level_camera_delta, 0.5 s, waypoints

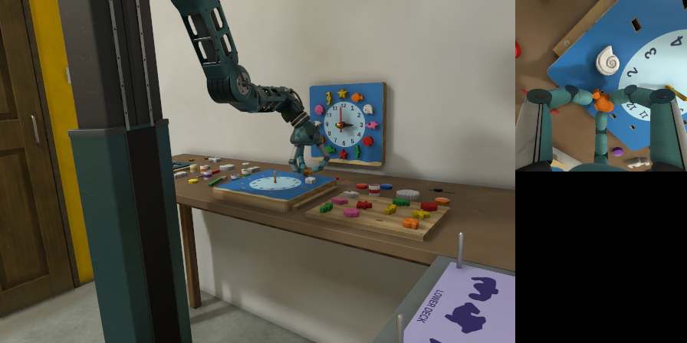R 141 276 1153, 0 100 0, -95 0 31, 30, tips 0 -23 136, 20 12 136, -20 12 137. Base. Camera 325, -1 22 97, 100 6 0

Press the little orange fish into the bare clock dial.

R501504499500503500485t500506497i491495494m509495494 B500500500
